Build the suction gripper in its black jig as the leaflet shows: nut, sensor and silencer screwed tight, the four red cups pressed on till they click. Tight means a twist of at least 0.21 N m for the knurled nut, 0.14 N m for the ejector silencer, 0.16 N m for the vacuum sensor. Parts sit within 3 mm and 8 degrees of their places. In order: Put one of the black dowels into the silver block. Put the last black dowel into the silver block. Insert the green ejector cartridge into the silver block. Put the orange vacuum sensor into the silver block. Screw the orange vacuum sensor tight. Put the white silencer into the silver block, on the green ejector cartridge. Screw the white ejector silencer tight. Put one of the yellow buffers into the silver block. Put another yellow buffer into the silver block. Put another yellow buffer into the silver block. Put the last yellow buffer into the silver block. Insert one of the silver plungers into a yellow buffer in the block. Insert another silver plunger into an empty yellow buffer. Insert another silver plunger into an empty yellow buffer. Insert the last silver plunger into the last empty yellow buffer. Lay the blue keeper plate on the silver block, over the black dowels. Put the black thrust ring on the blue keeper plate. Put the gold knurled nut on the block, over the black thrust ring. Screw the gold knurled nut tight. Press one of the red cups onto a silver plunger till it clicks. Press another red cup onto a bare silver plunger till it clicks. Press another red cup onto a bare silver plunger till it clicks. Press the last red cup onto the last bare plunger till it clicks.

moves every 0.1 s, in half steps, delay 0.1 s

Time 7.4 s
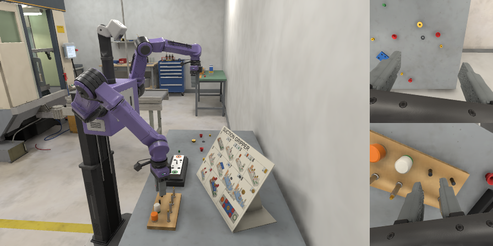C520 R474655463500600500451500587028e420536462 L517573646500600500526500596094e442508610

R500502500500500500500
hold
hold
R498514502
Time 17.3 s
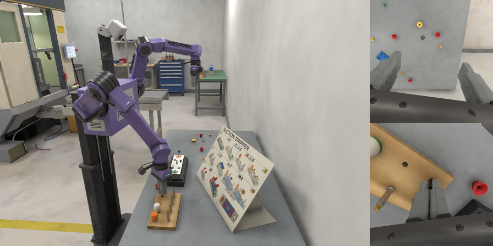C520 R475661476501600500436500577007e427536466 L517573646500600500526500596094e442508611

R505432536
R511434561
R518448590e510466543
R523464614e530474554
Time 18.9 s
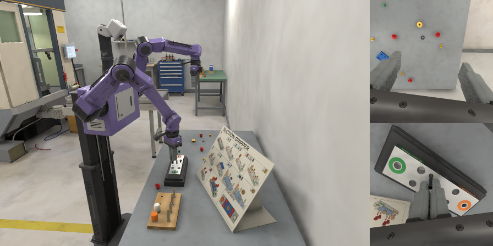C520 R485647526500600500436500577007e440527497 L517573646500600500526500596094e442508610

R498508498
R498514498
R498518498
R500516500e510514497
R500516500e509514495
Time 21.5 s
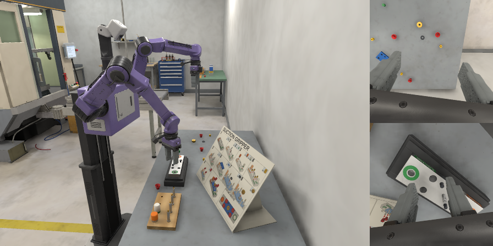C520 R482645514500600500428500569047e434527484 L517573646500600500526500596094e442508611

R481506373500468500500e446522407
R481506373498468500500e440528410
R479506374498468500500
R479506372498468500500
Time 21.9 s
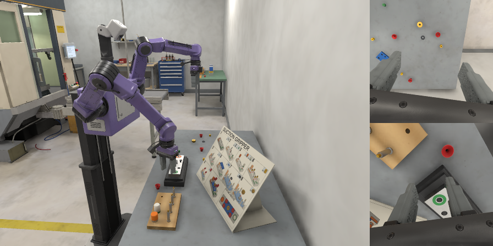C520 R479646492500600501415500553047e423532467 L517573646500600500526500596094e442508611

R479506372498468500500
R481506371498468500500
R481506371498468500500e435542441
R483506371498468500500
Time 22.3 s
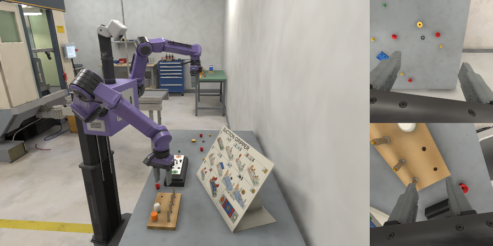C520 R475647469500600501407500536047e412538456 L517573646500600500526500596094e442508611

R481506371498468500500
R482508377500470500500
R483512387500472500500
R488520417498478500500
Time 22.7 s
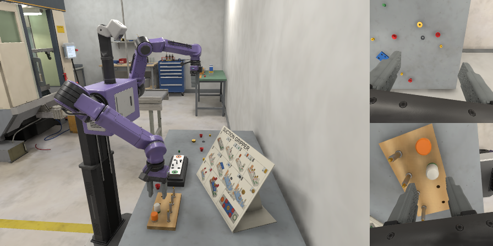C520 R472649447500600501401500517047e403547449 L517573646500600500526500596094e442508611

R492526449498486500500
R499520478
hold
hold
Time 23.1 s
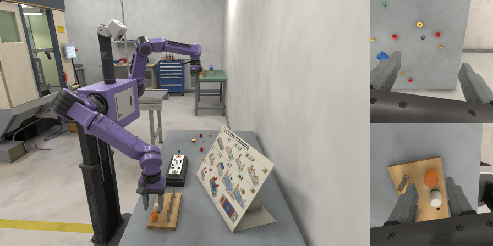C520 R471653438500600501400500508047e402550447 L517573646500600500526500596094e442508610

hold
R498498500
hold
hold
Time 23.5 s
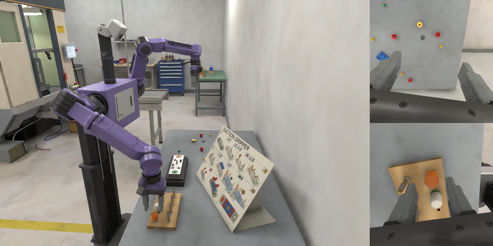C520 R470652438500600500400500508047e402550447 L517573646500600500526500596094e442508610

R500500500
L498508502500500502500
L494524503503498508500e509502507
L486550504506498515500e516502514
L479578507510498525500e528504522
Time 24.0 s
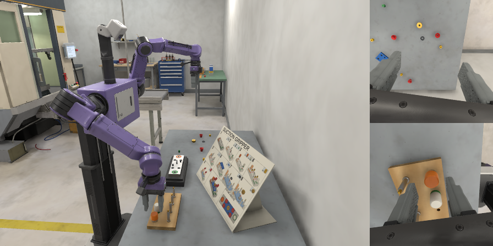C520 R470652438500600500400500509047e402550447 L516576646498600501526500597094e443508611

L469602509515500532500e537506531
L459622508518504538500e548510537
L450634505522508541500e553514545
L443642500524516539500e560518552
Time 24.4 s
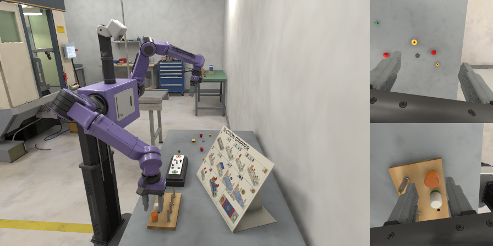C520 R470652438500600500400500509047e402550447 L511594648478597510527496596094e451510618

L440642493525524535500e561524558
L442640480520534527500e562528561
L446634466515540520500e562536565
L454628448505546509500e559540568
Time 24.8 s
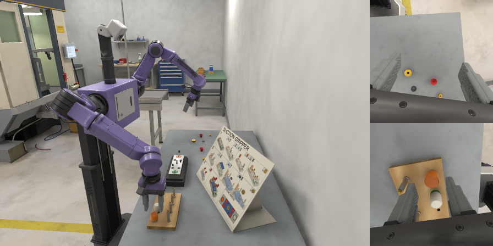C520 R471652438500600500400500509047e402550447 L501619646461588528543490590094e462515628

L463618431496548499500e555544569
L472604411486548490500e549546570
L478588394475544483500e543548570
L484570381466540479500e534548568
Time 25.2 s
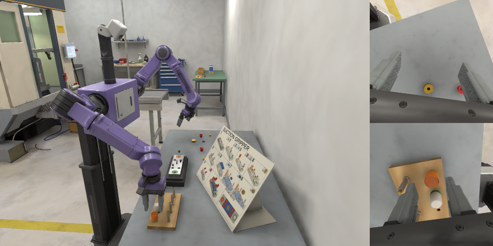C520 R471652438500600500400500509047e402550447 L494640633471588537567491574094e472523640

L487550376460534476500e526546567
L492532378458528476500e521544560
L493516386458522478500e516538552
L497502399463518481500e512534543
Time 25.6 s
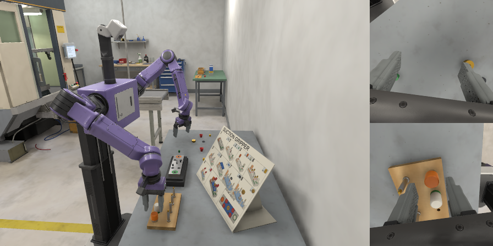C520 R470652438500600500400500509047e402550447 L492649611490598519580497560094e476531650

L498494419469512484500e507526535
L497492442476508489500e504520528
L499494468485504494500e501512518
L500498486e500506510
